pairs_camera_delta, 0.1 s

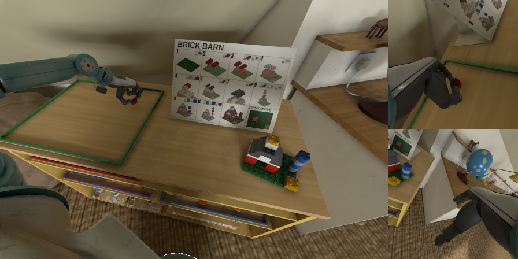R 456 184 184, 0 66 76, 53 -64 56, 96, tips 15 -12 123, 21 106 124, 4 106 125. L -269 -123 654, 0 65 76, -69 55 -48, 8, tips 18 -30 106, 18 -62 108, 6 -45 63. Base. Head 32 49. Camera 458, 0 -66 -76

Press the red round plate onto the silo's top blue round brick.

R: position x=+0 y=+0 z=+0 | L: position x=+42 y=+12 z=-36 rotation rx=-0.3 ry=-0.3 rz=-0.4 grip=-8 thumb thumb_x=+0 thumb_y=-3 thumb_z=-2 index index_x=+1 index_y=+6 index_z=-2 middle middle_x=+0 middle_y=+0 middle_z=+1
